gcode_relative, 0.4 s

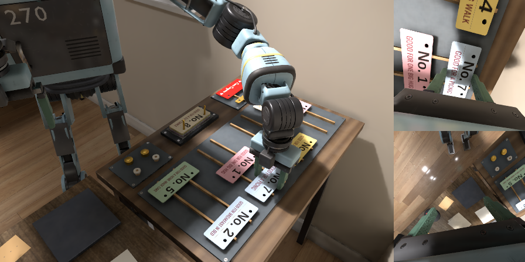R 425 -80 254, 0 0 -100, 0 100 0, 110. L 535 450 21, 0 1 -100, 87 50 0, 57. Base. Camera 976 110 627, -73 24 -64, 32 95 -2

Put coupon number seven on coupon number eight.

T2 G91 G1 X-28.1 Y-10.4 Z51.9 A0.0 B0.0 C0.0 S51.1
